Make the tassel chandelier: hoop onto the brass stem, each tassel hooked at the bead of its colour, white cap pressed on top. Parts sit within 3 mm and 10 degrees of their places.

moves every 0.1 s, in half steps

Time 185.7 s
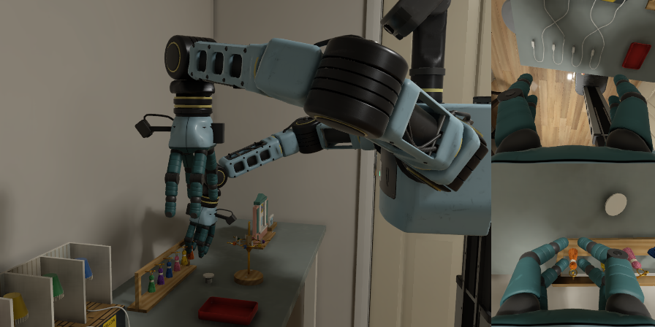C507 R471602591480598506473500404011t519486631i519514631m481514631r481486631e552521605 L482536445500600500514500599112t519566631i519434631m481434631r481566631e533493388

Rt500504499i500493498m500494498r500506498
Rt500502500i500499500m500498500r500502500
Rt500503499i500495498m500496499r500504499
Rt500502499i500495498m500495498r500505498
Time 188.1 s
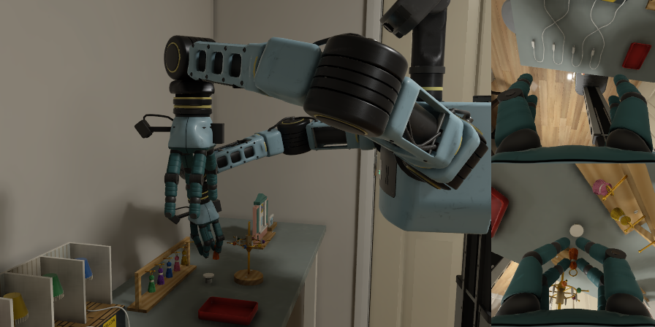C507 R481595570518598510451500587007t519488631i519511631m481512631r481488631e540521594 L482537445500600500514500599112t519566631i519434631m481434631r481566631e533493388

R529500508500544500500r500502499
R519500507500522500500
hold
Rr500502499
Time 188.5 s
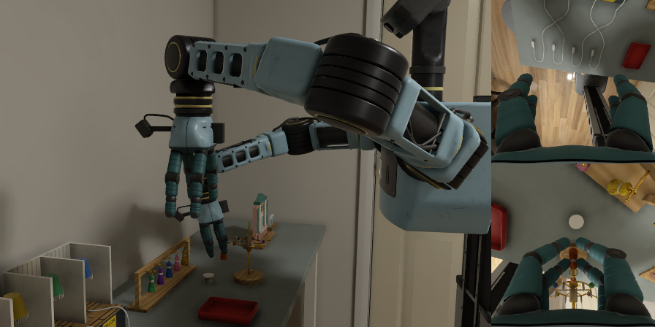C507 R485595571520598505476500597007t519488631i519511631m481512631r481488631e543521597 L482536445500600500514500599112t519566631i519434631m481434631r481566631e533493388

R502498499m500497499
hold
R506498500e495494497
R513500503r500502499
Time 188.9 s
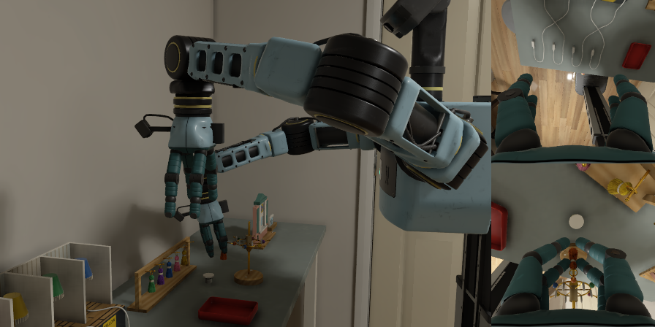C507 R485595571520598505475500597007t519488631i519511631m481512631r481488631e543521597 L482536445500600500514500599112t519566631i519434631m481434631r481566631e533493388

R520500505
R524500506
R522502506
R518506503
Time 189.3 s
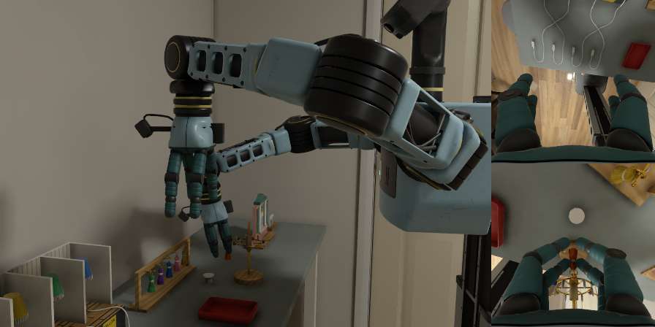C507 R488595572520598505475500597007t519488631i519511631m481512631r481488631e545520599 L482536445500600500514500599112t519566631i519434631m481434631r481566631e533493388

R511508503
hold
hold
hold
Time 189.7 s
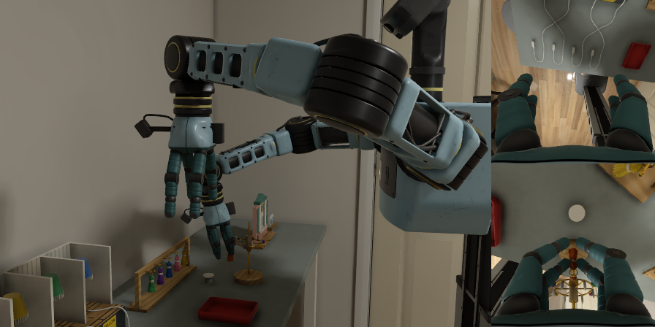C507 R490597572520598505475500597007t519488631i519511631m481512631r481488631e546521600 L482536445500600500514500599112t519566631i519434631m481434631r481566631e533493388

hold
Rt500494499i500507500m500505498r500495499
Rt500494499m500506498r500494499
Rt500495500m500507499r500493499
Rm500504500r500496500
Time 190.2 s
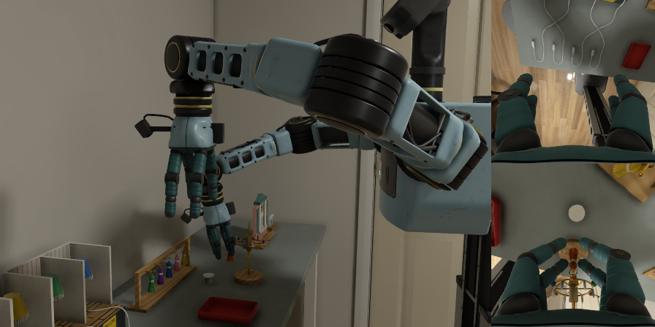C507 R490597572520598505475500597018t519483631i519517631m481516630r481484630e546521600 L482536445500600500514500599112t519566631i519434631m481434631r481566631e533493388

R493496498m500502501r500498501
R479492493500498500500r500500501
R460488484500480500500m500500501
R450486477500448500500
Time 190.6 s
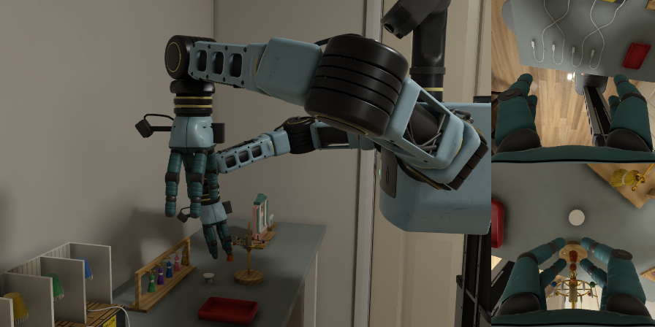C507 R486596571520598506473500596020t519482631i519518631m481518630r481482631e543521597 L482536445500600500514500599112t519566631i519434631m481434631r481566631e533493388

R449488473500416500500
R459488478501396502500e468494459
R472490487501386502500e481486476
R482490497501380502500
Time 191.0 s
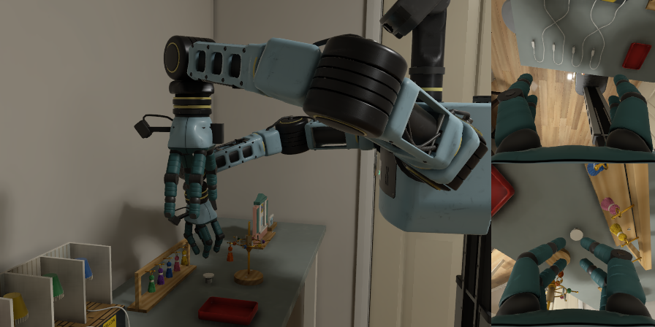C507 R478594567514598515426500567020t519482631i519518631m481518631r481482631e538520590 L482537445500600500514500599112t519566631i519434631m481434631r481566631e533493388

R488492503500378500500
R492494508500378500500
R495496512500380500500e518490526
R496496514500380500500e523488531
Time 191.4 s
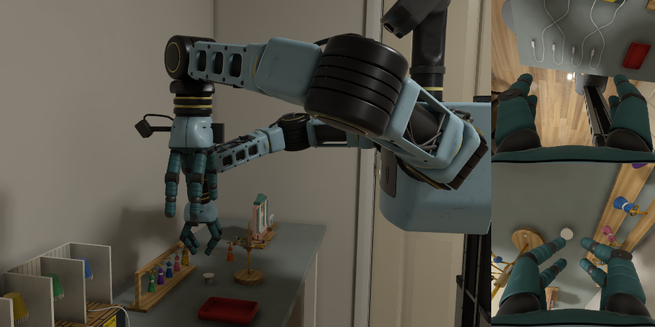C507 R476593569500598521400500501020t519482631i519518631m481518631r481482631e540518594 L482537445500600500514500599112t519566631i519434631m481434631r481566631e533493388

R497498518500380500500e529490536
R500502521500380500500e534494538
R501512525499380498500e538502539
R500522531499380498500e534508534
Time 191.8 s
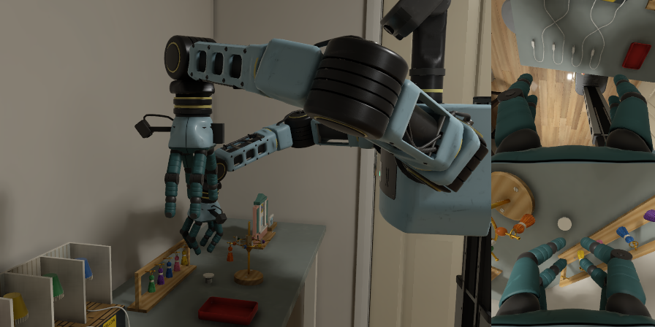C507 R475593572486598516424500435020t519482631i519518631m481518631r481482631e545516600 L482536445500600500514500599112t519566631i519434631m481434631r481566631e533493388

R491532534500392500500e525516524
R475536536500416500500e508520506
R464534529500448500500e490520488
R464526520500474500500
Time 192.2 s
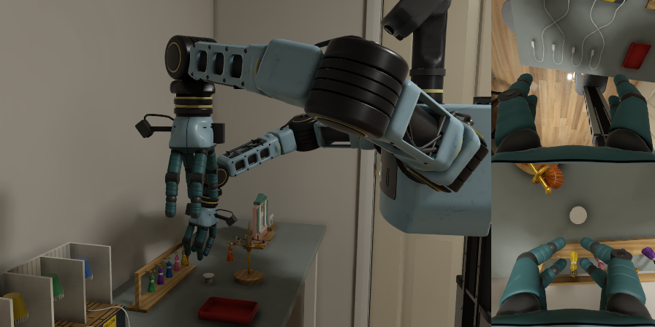C507 R471599577481598506469500405020t519482631i519518631m481518631r481482631e548519602 L482536445500600500514500599112t519566631i519434631m481434631r481566631e533493388

R474516509
hold
R498502501
hold
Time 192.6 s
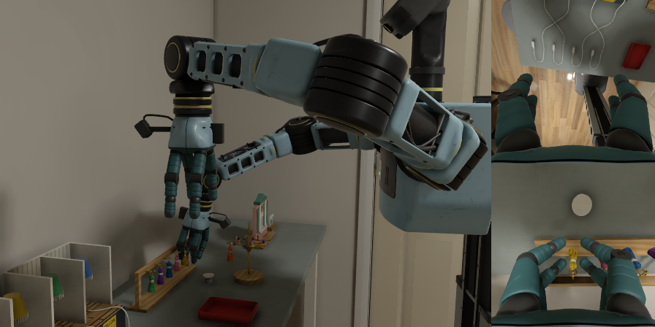C507 R467602579481598506473500404020t519482631i519518631m481518631r481482631e546521600 L482537445500600500514500599112t519566631i519434631m481434631r481566631e533493388

hold
hold
Rt500505500i500496500m500496500r500505500
hold
Rt500505500i500496500m500496500
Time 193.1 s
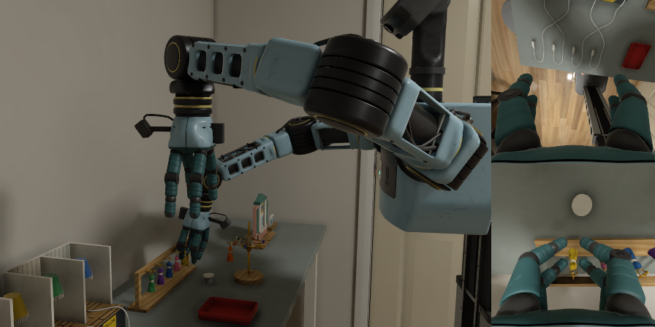C507 R467602579480598506473500404014t519486631i519516631m481516631r481485631e546521600 L482536445500600500514500599112t519566631i519434631m481434631r481566631e533493388

Rt500503500i500496500m500496500r500504500
Rt500503499i500496499m500496499r500504499
Rt500501500i500497500m500498500r500502500
R506496500t500503499i500496499m500496499r500504499
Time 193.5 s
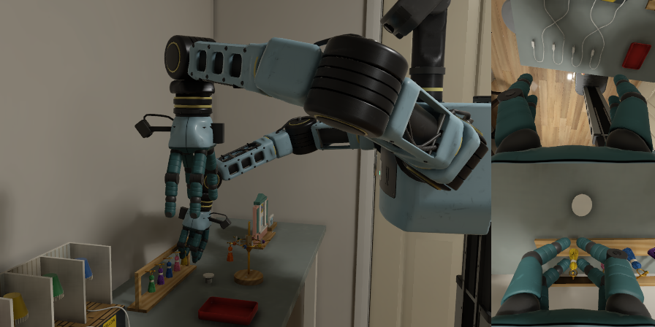C507 R467602579480598506473500404007t519489631i519512630m481513631r481488631e546521600 L482536445500600500514500599112t519566631i519434631m481434631r481566631e533493388

R513492496t500504499i500495498m500494498r500506498
R525486491t500499500i500500501m500499500r500501500
R537480484500504500500r500499500
R545468469500508500500t500497501m500499501
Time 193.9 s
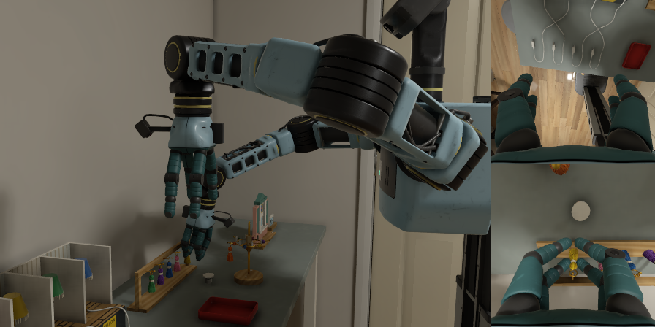C507 R470600577480598506472500404004t519490631i519510631m481512631r481488631e548520602 L482536445500600500514500599112t519566631i519434631m481434631r481566631e533493388

R550450447500516500500
R556440424500524500500r500501500
R567440411500530500500e500468500 Le497500503
R584452408500532500500
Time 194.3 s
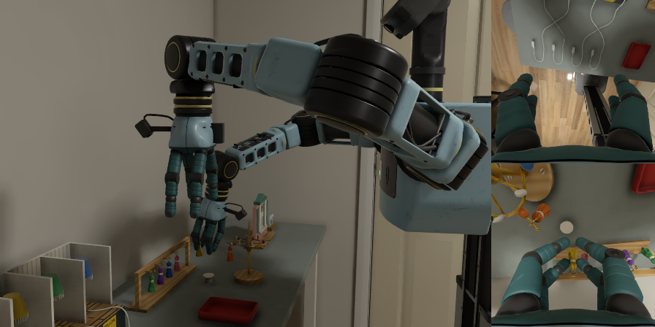C507 R478592568480598508463500407007t519488631i519511631m481512632r481487631e550515605 L482536445500600500514500599112t519566631i519434631m481434631r481566631e533493388

R601468414499532498500m500499499r500502500
R613484427499532498500
R620498440499532498500
R626510459499532498500m500498499e516502514
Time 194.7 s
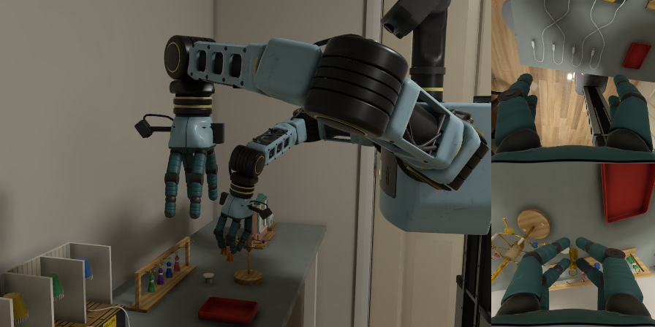C507 R498587553482598512444500417007t519488631i519511631m481512631r481488632e551513606 L482536445500600500514500599112t519566631i519434631m481434631r481566631e533493388

R629522479499530498500e524508520
R621530508499526498500r500502499e540512531
R603536536499522498500
R573534552499514498500
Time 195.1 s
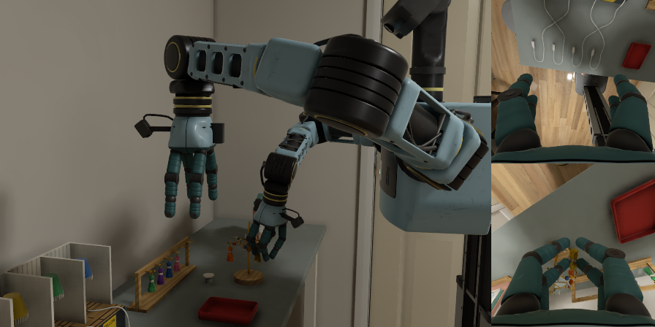C507 R518592552484598515431500427007t519488631i519511631m481512631r481488631e558515610 L482536445500600500514500599112t519566631i519434631m481434631r481566631e533493388

R540526555499508498500
R514514544r500502499
hold
Rm500498499
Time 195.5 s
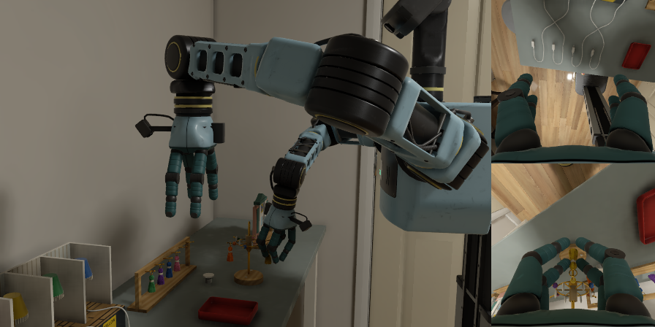C507 R523595560485598515429500430007t519488631i519511631m481512631r481488631e567517615 L482536445500600500514500599112t519566631i519434631m481434631r481566631e533493388

hold
hold
hold
hold
R497500505
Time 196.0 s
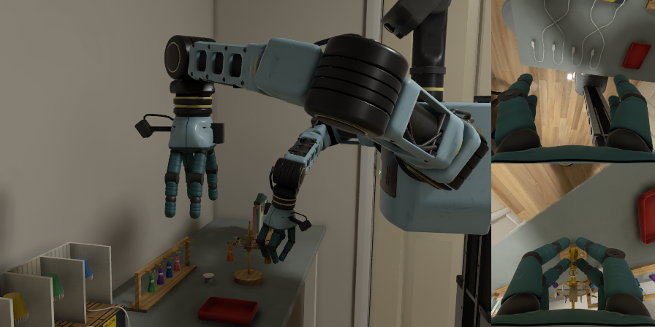C507 R523595560486598515429500430007t519488631i519511631m481512631r481488631e566517615 L482536445500600500514500599112t519566631i519434631m481434631r481566631e533493388

R491502511
R485502514
R484504517
R487506514
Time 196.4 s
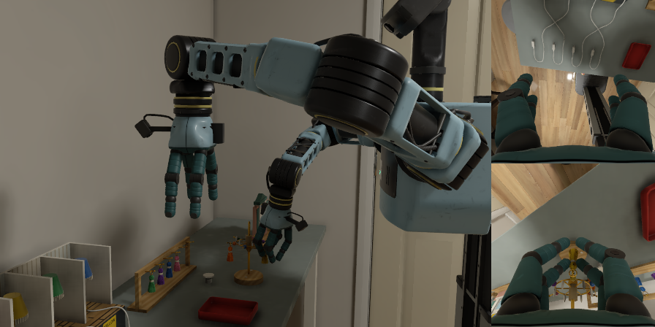C507 R520596562486598515429500430007t519488631i519511631m481512631r481488631e567517615 L482536445500600500514500599112t519566631i519434631m481434631r481566631e533493388

R493508510
R497506505r500503499
Rm500497499
hold
